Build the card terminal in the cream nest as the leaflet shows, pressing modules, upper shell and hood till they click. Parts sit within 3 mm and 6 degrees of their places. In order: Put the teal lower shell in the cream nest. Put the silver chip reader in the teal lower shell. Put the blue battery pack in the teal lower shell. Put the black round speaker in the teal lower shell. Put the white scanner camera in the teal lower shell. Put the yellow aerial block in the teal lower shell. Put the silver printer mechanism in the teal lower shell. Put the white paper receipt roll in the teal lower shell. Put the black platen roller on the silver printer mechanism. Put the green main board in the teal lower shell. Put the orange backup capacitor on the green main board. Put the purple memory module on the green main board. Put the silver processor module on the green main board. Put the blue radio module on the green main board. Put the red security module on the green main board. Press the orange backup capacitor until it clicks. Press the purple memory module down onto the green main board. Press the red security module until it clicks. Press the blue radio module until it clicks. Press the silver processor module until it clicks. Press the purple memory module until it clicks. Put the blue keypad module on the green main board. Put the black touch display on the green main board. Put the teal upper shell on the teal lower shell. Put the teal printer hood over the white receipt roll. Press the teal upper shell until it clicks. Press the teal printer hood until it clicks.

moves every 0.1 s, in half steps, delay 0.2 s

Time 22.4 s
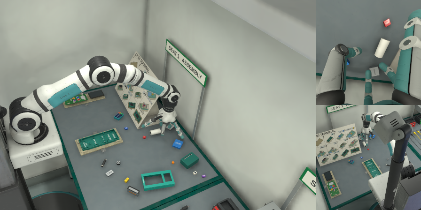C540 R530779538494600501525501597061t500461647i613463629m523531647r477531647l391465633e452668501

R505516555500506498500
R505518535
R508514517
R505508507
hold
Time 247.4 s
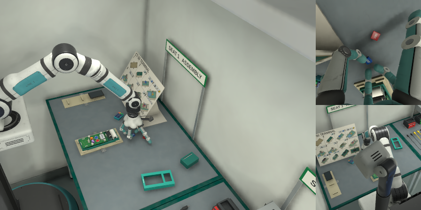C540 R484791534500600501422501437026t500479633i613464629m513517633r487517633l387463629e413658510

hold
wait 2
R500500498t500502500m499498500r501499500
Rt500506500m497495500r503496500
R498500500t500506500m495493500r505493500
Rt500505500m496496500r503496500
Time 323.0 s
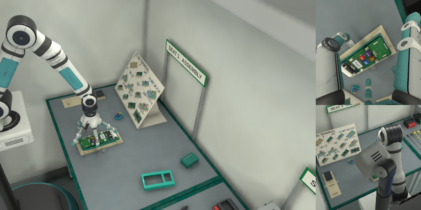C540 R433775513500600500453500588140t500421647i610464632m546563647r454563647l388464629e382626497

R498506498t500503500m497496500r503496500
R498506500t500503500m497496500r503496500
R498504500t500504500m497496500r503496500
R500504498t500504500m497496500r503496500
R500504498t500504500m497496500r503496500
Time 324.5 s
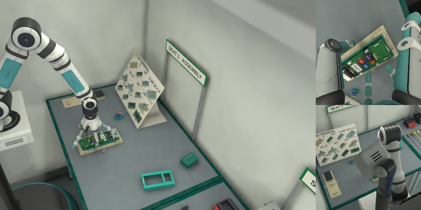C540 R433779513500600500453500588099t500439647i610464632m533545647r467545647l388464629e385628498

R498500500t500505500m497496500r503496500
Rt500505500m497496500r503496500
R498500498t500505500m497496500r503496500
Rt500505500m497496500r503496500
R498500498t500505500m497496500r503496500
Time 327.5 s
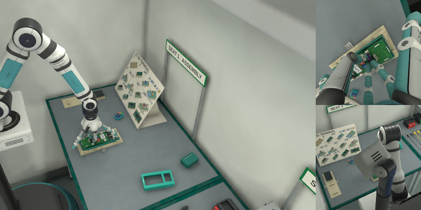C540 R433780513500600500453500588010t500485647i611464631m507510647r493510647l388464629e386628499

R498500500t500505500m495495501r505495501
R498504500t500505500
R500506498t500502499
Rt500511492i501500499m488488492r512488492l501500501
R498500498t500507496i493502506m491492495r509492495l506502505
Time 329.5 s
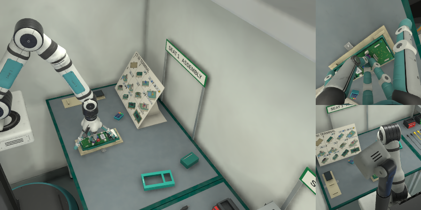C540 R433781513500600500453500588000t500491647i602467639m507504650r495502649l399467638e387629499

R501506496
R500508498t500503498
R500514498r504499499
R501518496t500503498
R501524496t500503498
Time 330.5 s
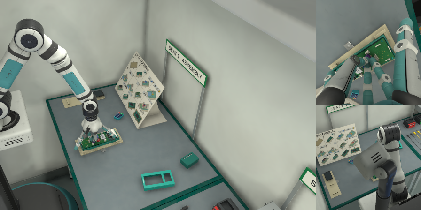C540 R434782514500600501453500588000t500493645i603466638m509502650r496501649l399467638e388630499

Rt500525480m476475477r520477479l502501502
Rt500525480i499500500m475475476r520476478l502501502
R499520492t500526480m474474476r521475478
R499510492t500526479i498501502m474474475r521476477l502500501
R499502494t500520483i494502504m478477480r519480481l507502504
R501494494t500515488m483483486r515485487
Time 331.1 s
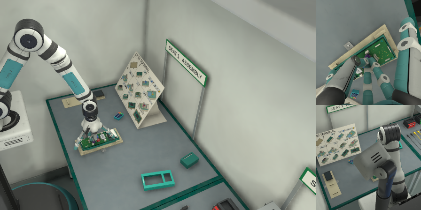C540 R434781514500600501453499588000t500495644i603467637m508502650r495501649l402468641e388629499

R503494494t500508494i493502504m487489491r511491492l507502504
R503494494t500501498i493502504m491495495r506496496l507502503
R505496495t500497500i493502504m493499497r504500498l504501502
R505500495i497501502r504500499l498500499
R501506496i502499499r504500499l492498496
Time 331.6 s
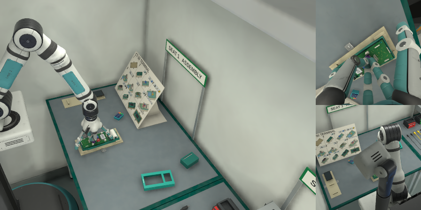C540 R434780513500600500453500588000t500495644i596469642m507502650r495503650l411471645e386629498

R498508498i506498496m494498498l490497495
R498512498i506498496l491497495
R498518498i506498496l494498496
R496522497
R496528497i503499498m496501500r504499499l498499498
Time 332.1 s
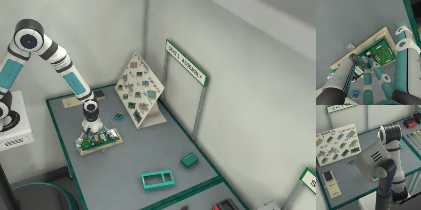C540 R435781512500600500453500588000t500492644i597469641m506501649r494505650l403469642e388629498

R496532497t500500499m496502500l498499499
R499534496
R499534496t500501499m497504501
Rm497505501l500500499
Rt500501499l499499499
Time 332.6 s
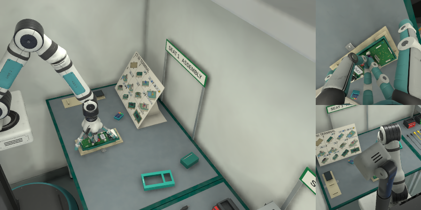C540 R434781513500600500453500588000t500489644i601467639m504498648r494504650l398467638e388629499

R499534496t500501499m498506501l499500499
R499532496m498507502l499500500
R499526496t500501499m498508501r503499498l501500500
R499518496
R499510496l500500499
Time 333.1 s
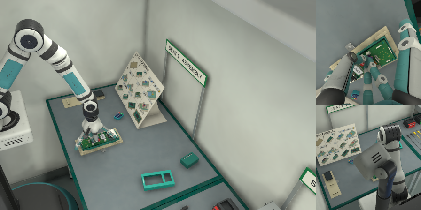C540 R434781513500600500453500588001t500487645i601467639m504497647r494504650l397467638e388630499

R501502496m498507501l499500500
R499492496
R498484498t500507496i501500499m493499497r508491494
R498470498t500523484m484484485r518477481l501500500
R498458498t500490503i512496491m500507503r501500500l490497491
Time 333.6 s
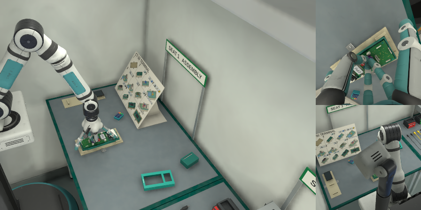C540 R434781512500600500453500588002t500488644i601467638m505502648r494507651l397467638e387629498

R498456498t500488505m500508503
R498462498t500489504m500507502r500504501
R498478498t500495502
hold
R500500500t500500501r502500499
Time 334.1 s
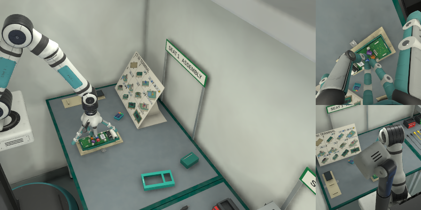C540 R434770512500600500453500588009t500482645i611464631m507507650r493506651l388464630e379624496

hold
Rt500502500m498500500
Rt500503500
Rt500503500r502500500
Rt500499502m500503502r498507503
Rt500480507m511519507r489518507
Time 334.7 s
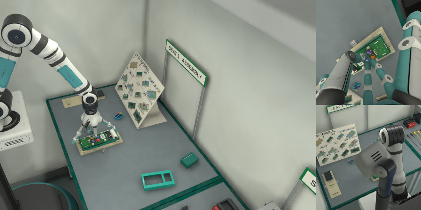C540 R434770512500600500453500588009t500483646i611464631m507508650r493507650l388464629e378624496

Rt500454507m531545505r470545505
Rt500445502m542558495r459557495
Rt500450495m536549490r464550489
Rt500472494m523531488r479529491
Rt500483495m510513494r489515494
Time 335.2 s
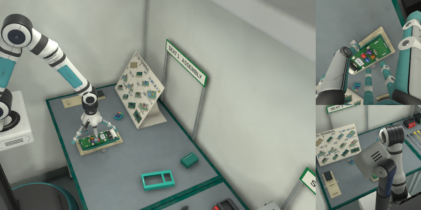C540 R434770512500600500453500588094t500443654i611464631m532546657r469543658l388464629e378624496

Rt500491497m504505497r493509496
Rt500494498m501500499
Rm501500499
Rr498503498
Rm502502498r499501499
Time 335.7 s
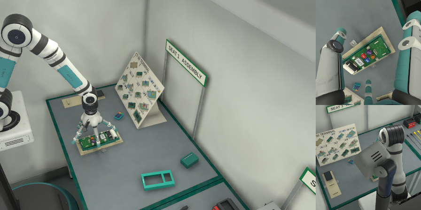C540 R434770512500600500453500588158t500409647i611464631m553575648r448572649l388464629e378624496

Rt500501500m502503498r500500499
Rm499499499r501499499
Rt500501500m499499499
Rt500501500m501501498r500499500
Rm503503497
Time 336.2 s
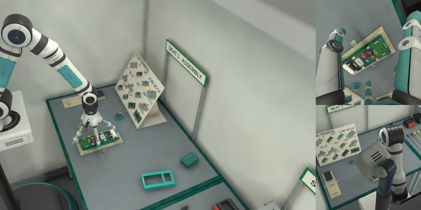C540 R434770512500600500453500588158t500409647i611464631m551571649r447573647l388464629e378624496

hold
Rt500501500m501501499r501499500
R498498498500502500500t500504500m498497500r503497500
R498500498500506500500t500505500m497496500r503496500
R498500498500510500500t500505500r503497500
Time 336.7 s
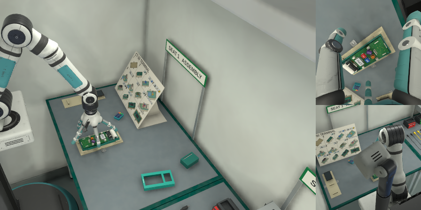C540 R434770512500600500453500588158t500411647i611464631m553572647r448572647l388464629e379624496

R500502498500514500500t500504500m498497500r502497500
R500502498502516500500t500503500m498497500r502497500
R498502500502518500500t500502500m498497500r502497500
R498502500500522500500t500503500m498497500r502497500
R498502498500522500500m498497500r502497500
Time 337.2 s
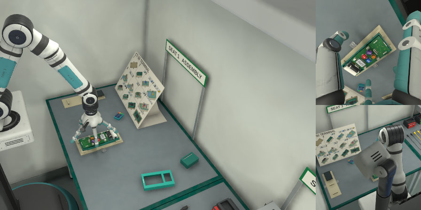C540 R434771512500600500464500593147t500418647i611464631m548566647r452566647l388464629e379624496

R498502498500522500500t500503500m498497500
R498502500500522500500t500503500m498497500r502497500
R498502500500522500500t500503500m498497500
R498502498500520500500t500503500r502497500
R498504498500520500500t500503500m498497500
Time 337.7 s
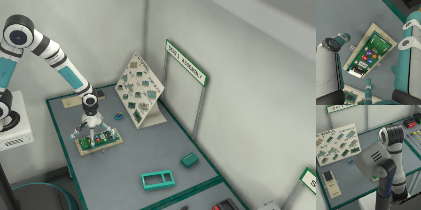C540 R434772513500600500485500599137t500423647i611464631m545562647r455562647l388464629e380625496

R498502500500520500500t500503500r502497500
R498502500500520500500t500503500m498497500
R498502500500518500500t500503500m498497500r502497500
R498502498500518500500t500503500m498497500r502497500
R500500498502518500500t500503500m498497500
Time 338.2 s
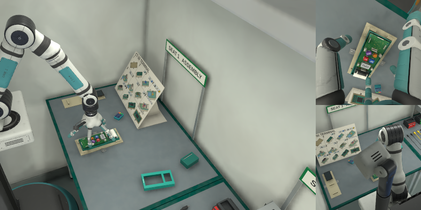C540 R434773513499600500505500600128t500428647i611464631m542558647r457559647l388464629e381625497

R500502498502518500500t500503500m498497500r502497500
R498502500500516498500t500503500m498497500r502497500
R498502500500516498500t500503500m497497500r502497500
R498502498500516500500t500503500m497497500r502497500
R498504498500514500500t500503500m497497500r502497500
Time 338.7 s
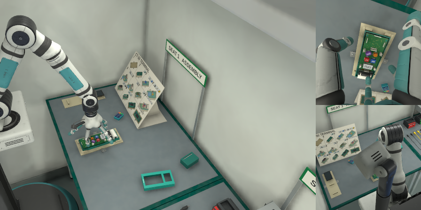C540 R434774513500600501520500598120t500432647i611464631m540554647r460555647l388464629e381625497

R498504498500512500500t500503500m498497500r502497500
R498504500500510500500t500503500m498496500r503497500
R498504500500508500500t500503500m498496500r503497500
R498504498500508500500t500503500m497496500r503497500
R498504498500508500500t500503500m497496500r502496500
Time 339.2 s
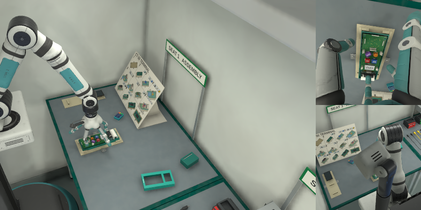C540 R434775513500600500533500594108t500437647i611464631m536549647r463550647l388464629e382626497

R500504498500506500500m497496500r502496500
R500504498t500504500m497496500r502496500
R498504498500502500500t500504500m497496500r503496500
R498504500t500505500m497496500r503496500
R498502500502502500500t500505500m497496500r503496500
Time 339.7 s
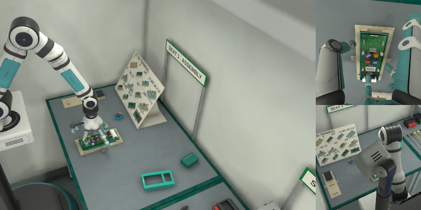C540 R434777513500600500538500593098t500440647i611464631m532544647r466546647l388464629e384627498

R498502498t500505500m497496500r503496500
R498502498t500505500m497496500r503496500
R498502498500502500500t500505500m497496500r503496500
Rt500505500m496495500r503496500
R498500498t500505500m496495500r504495500
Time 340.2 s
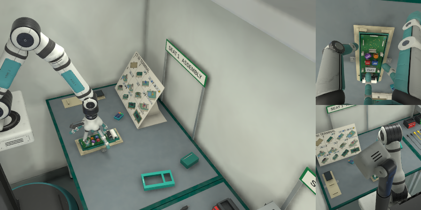C540 R434778513499600501539499592084t500448647i611464631m528539647r471540647l388464629e385627498

Rt500505500m496495500r504495500
Rt500505500m496495500r504495500
Rt500506500m496495500r504495500
Rt500506500m496495500r504495500
Rt500506500m497495500r504495500
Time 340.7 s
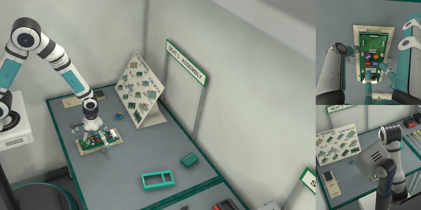C540 R434778513499600501540499592065t500457647i611464631m522531647r476533647l388464629e385628498

Rt500506500m497495500r504495500
Rt500506500m496495500r503495500
Rt500505500m496495500r503495500
Rt500505500m496495500r504495500
Rt500505500m496495500r504495500
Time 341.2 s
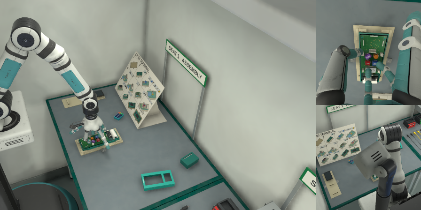C540 R434778513499600501540499592047t500466647i611464631m517524647r481526647l388464629e385628498

Rt500505500m496495500r504495500
Rt500505500m496495499r504495499
Rt500505500m496494499r504495499
Rt500505500m497495500r503495500
Rt500505500m497496500r503496500
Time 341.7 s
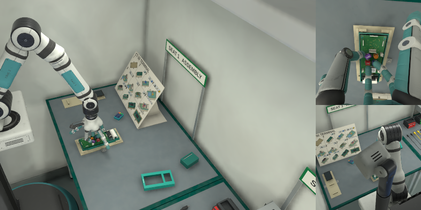C540 R434778513499600501540499592030t500474647i611464631m512517647r487519647l388464629e385628498

Rt500505500m497495500r503496500
Rt500506500m496495500r503495500
Rt500506500r503495500
Rt500506500r503495500
Rt500506499m499499499
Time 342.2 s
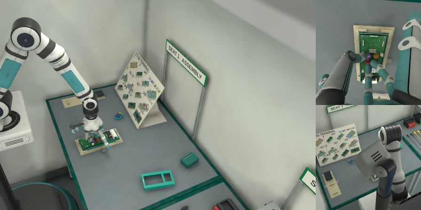C540 R434778513499600501540499592014t500482647i611464631m507510647r491512647l388464629e385628498

Rt500502499m499499499r502498499
R500504498t500507496i500500499m496494496r506494496l501500501
R500510498t500502500i501499498m499500500r502499499l499500500
R498512498498498498500t500504498i501500499m496496497r504495497l501500501
R498510498t500508495i499500500m493493494r507492494l505501504
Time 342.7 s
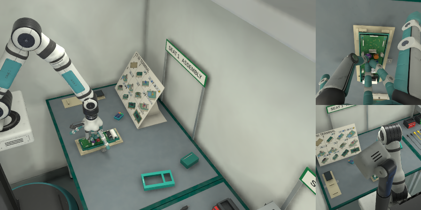C540 R434779513499600501540499592005t500489645i611464631m506507646r493508647l388464629e385628498

R498506498500500500500t500499501i504499496m499502500r501501500l500499500
Ri504499496l498499498
Ri507498493
Rt500499501m499502501
Rl498500498
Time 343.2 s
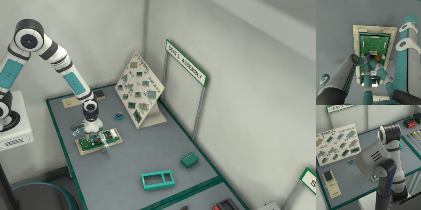C540 R434781513500600500539500592003t500491646i608465634m507507646r493507647l388463629e387629499

R498500500i504499496l497500498
R498502500
R498504500l497499497
R498504500l499499499
R498504500500502500500
R498504498500506500500
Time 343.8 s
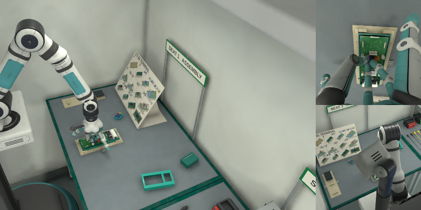C540 R434782513500600500539500592005t500490646i609465633m507508647r493508647l388464630e388630499

R498504498500514500500
R500502498500524500500t500500501
R500502498500530500500m498501500
R498504498502534500500
R498504498502536498500
